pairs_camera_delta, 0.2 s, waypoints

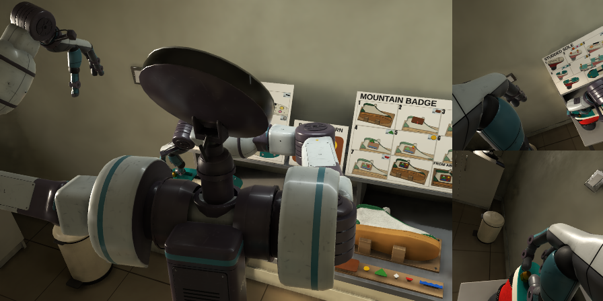R -194 86 1706, 10 82 56, -56 -42 71, 0, tips 14 48 133, 36 68 136, 9 55 89. L -421 -212 1353, 10 82 56, -24 56 -79, 119, tips 21 14 152, 30 -130 154, 6 -130 154. Base. Camera 1216, -10 -82 -56

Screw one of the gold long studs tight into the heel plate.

R: position x=+1 y=+0 z=+1 rotation rx=+0.0 ry=+0.1 rz=+0.1 grip=+1 thumb thumb_x=+0 thumb_y=-6 thumb_z=+0 index index_x=+1 index_y=+5 index_z=+0 middle middle_x=+0 middle_y=+0 middle_z=+0 | L: position x=+0 y=+0 z=+0 | base forward=+0 left=+0 turn_left=+0.0
